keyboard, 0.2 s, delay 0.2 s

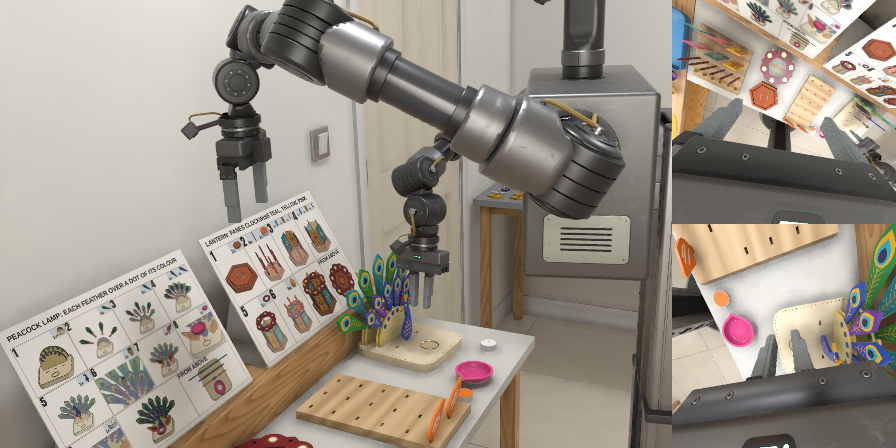R 148 665 1530, -9 98 -15, -83 1 56, 20. L -169 326 1200, 0 100 0, 27 0 96, 110. Base. Camera 1571, -2 29 96, 100 6 0

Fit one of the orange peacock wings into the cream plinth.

R> d14 f14 s43 k4 q1 j3
